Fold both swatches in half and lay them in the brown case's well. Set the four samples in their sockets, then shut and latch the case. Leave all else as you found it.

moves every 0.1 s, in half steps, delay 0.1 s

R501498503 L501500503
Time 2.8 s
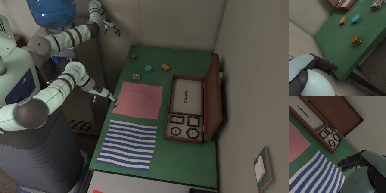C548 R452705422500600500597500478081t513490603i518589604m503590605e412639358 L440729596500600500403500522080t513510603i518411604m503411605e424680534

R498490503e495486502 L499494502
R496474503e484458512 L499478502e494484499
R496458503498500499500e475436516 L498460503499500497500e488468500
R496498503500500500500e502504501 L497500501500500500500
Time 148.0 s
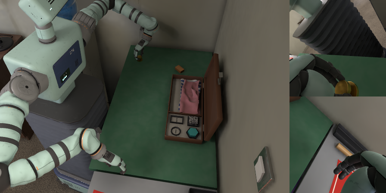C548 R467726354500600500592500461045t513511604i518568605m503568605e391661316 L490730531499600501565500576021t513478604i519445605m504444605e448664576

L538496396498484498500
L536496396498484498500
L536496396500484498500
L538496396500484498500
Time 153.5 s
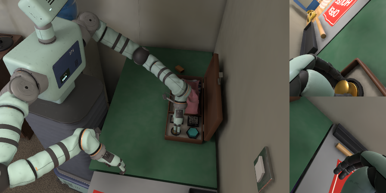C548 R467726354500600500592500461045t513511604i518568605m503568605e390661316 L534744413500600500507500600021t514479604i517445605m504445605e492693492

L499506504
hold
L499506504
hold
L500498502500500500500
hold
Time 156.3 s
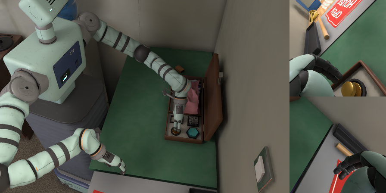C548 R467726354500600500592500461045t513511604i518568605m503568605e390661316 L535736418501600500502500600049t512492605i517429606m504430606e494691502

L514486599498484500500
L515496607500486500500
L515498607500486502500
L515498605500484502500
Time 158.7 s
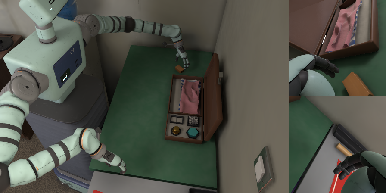C548 R467726354500600500592500461045t513511604i518568605m503568605e391661316 L554745535500600500442500582073t513503605i517418606m504418606e471686556

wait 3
L498496498
hold
L498496498
hold
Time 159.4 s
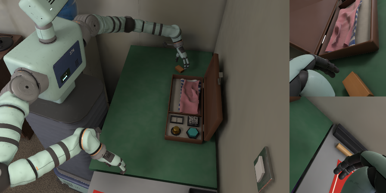C548 R467726354500600500592500461045t513511604i518568605m503568605e391661316 L554745535500600500442500582073t513503605i517418606m504418606e471686556

hold
L493500493
L488506488
L490510490
L495512495
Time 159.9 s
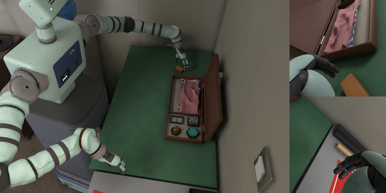C548 R467726354500600500592500461045t513511604i518568605m503568605e391661316 L552747533500600500442500582073t513503605i517418606m504418606e470687556

L498508498
hold
hold
hold
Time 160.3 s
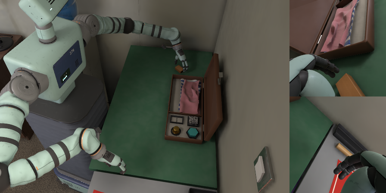C548 R467726354500600500592500461045t513511604i518568605m503568605e391661316 L552749533500600500442500582073t513503605i517418606m504418606e470688556

L496508501500502500500t500496500i500504500m499504500
L496518501
L498510498m500504500
Lt500497500i501503500m500504500
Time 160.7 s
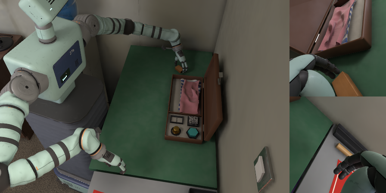C548 R467726354500600500592500461045t513511604i518568605m503568605e391661316 L552751533500600500443500582065t513500605i517422606m503422606e470689554

Lt500497500i501503500m500504500
L498496500t500497500i500503500m500505500
Lt500497500i500503500m500505500
Lt500497500i500503500m500505500
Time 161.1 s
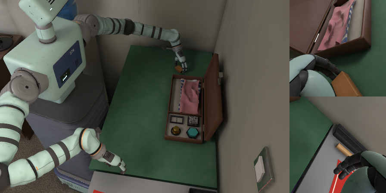C548 R467726354500600500592500461045t513511604i518568605m503568605e391661316 L552751533500600500443500582057t513497605i518425606m503427606e471689554

Lt500497500i500503500m500505500
Lt500497500i500504500m500505500
Lt500501500m500501500
Li500504500
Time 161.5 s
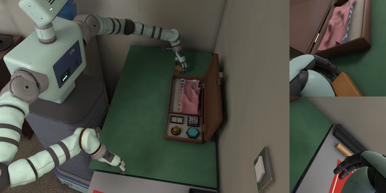C548 R467726354500600500592500461045t513511604i518568605m503568605e391661316 L552751533500600500443500582052t513495605i518430606m503431606e471689554

Li500504500
L498494500t500501500i500504500
L498478498t500498500i500501500m500502499
L497456494500496500500t500490500i500504499m500504499
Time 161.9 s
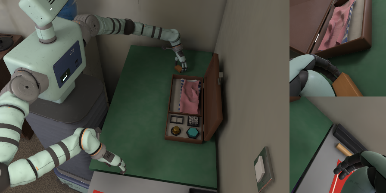C548 R467726354500600500592500461045t513511604i518568605m503568605e391661316 L552750533500600500443500582053t513497605i518432606m503431606e470688555

L496430489500490500500t501484499i500507499m500506499
L494416477500484500500t501483499i500509499
L489428449500480500500t501483499i500511499m500507499
L486452421498478500500m500508499
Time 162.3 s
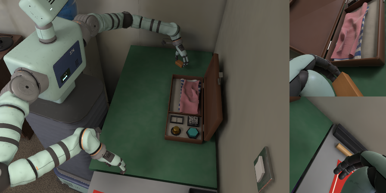C548 R467726354500600500592500461045t513511604i518568605m503568605e390661316 L551735527500600501434499575049t513494605i518432605m503432605e467679562

L486476407498480500500
L484490399498480500500t500483498
L484496397498480500500
L484496397498480500500
